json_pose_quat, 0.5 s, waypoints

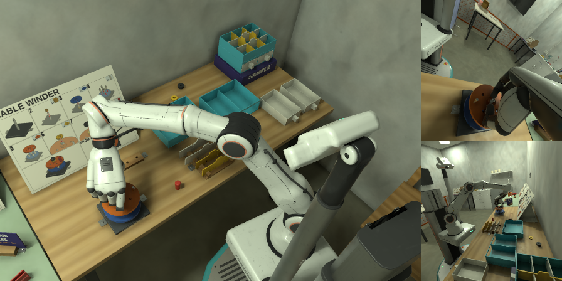R 381 482 860, -3 2 -100, -96 28 3, 8, tips 25 44 154, 26 84 156, 9 63 90, -15 60 80, -31 60 72. Base. Camera -264 582 1913, 54 -35 -77, -47 -88 7
{"arm": {"position": [0.381, 0.482, 0.860], "rotation": [0.005, 0.599, -0.800, -0.016], "gripper": 0.008, "thumb": [0.025, 0.044, 0.154], "index": [0.026, 0.084, 0.156], "middle": [0.009, 0.063, 0.090], "ring": [-0.015, 0.060, 0.080], "little": [-0.031, 0.060, 0.072]}, "base": [0.000, 0.000, 0.000]}

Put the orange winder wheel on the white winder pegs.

{"arm": {"position": [0.382, 0.481, 0.849], "gripper": 0.000, "thumb": [0.025, 0.055, 0.150], "index": [0.028, 0.073, 0.151], "middle": [0.009, 0.063, 0.089], "ring": [-0.015, 0.061, 0.079], "little": [-0.030, 0.059, 0.072]}}
